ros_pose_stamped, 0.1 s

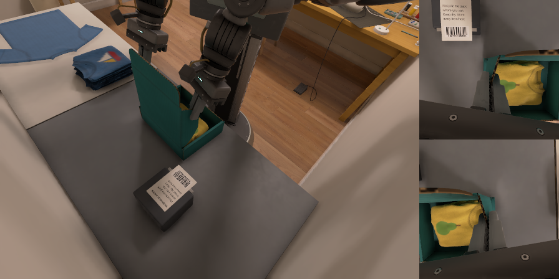R 476 -171 207, 33 -10 -94, -28 -96 0, 3. L 574 36 207, 28 -20 -94, -59 -81 0, 3. Base. Camera 916 169 625, -56 -13 -82, -36 93 10
right_pose: {position: {x: 0.4759, y: -0.1708, z: 0.2073}, orientation: {x: 0.975, y: -0.140, z: 0.173, w: 0.026}}
right_gripper: {position: 0.0033}
left_pose: {position: {x: 0.5737, y: 0.0360, z: 0.2070}, orientation: {x: 0.937, y: -0.303, z: 0.166, w: 0.051}}
left_gripper: {position: 0.0031}
base: {forward: 0.0000, left: 0.0000, turn_left: 0.000}

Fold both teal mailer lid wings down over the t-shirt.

right_pose: {position: {x: 0.4775, y: -0.1670, z: 0.2071}, orientation: {x: 0.965, y: -0.195, z: 0.171, w: 0.035}}
right_gripper: {position: 0.0057}
left_pose: {position: {x: 0.5719, y: 0.0330, z: 0.2069}, orientation: {x: 0.952, y: -0.254, z: 0.169, w: 0.043}}
left_gripper: {position: 0.0051}
